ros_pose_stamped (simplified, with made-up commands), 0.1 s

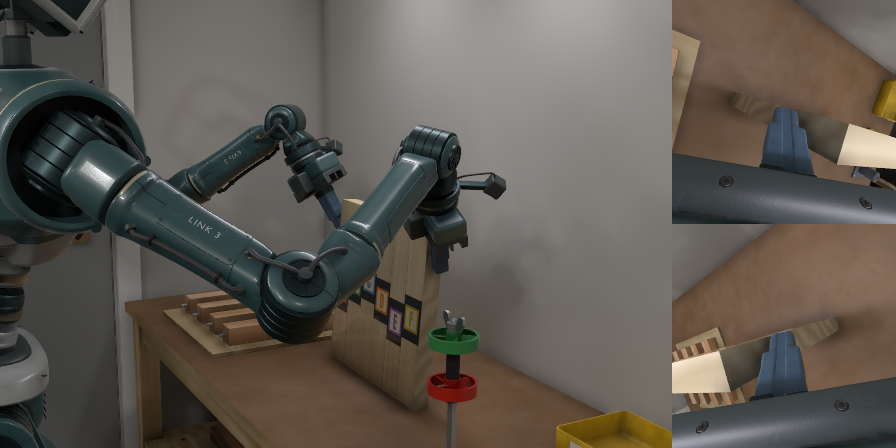R 571 -218 230, 35 40 -85, -10 -88 -46, 0. L 569 92 231, 35 -39 -85, 11 -89 45, 0. Base. Camera -154 -1319 549, 44 88 -20, 89 -45 0
right_pose: {position: {x: 0.5706, y: -0.2178, z: 0.2299}, orientation: {x: -0.957, y: 0.088, z: -0.160, w: 0.223}}
right_gripper: {position: 0.0000}
left_pose: {position: {x: 0.5690, y: 0.0924, z: 0.2309}, orientation: {x: 0.958, y: 0.094, z: 0.160, w: 0.218}}
left_gripper: {position: 0.0000}
base: {forward: 0.0000, left: 0.0000, turn_left: 0.000}

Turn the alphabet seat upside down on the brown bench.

right_pose: {position: {x: 0.5354, y: -0.2013, z: 0.2267}, orientation: {x: -0.954, y: 0.079, z: -0.152, w: 0.245}}
right_gripper: {position: 0.0010}
left_pose: {position: {x: 0.5329, y: 0.0735, z: 0.2287}, orientation: {x: 0.955, y: 0.084, z: 0.153, w: 0.241}}
base: {forward: -0.0001, left: 0.0000, turn_left: 0.000}
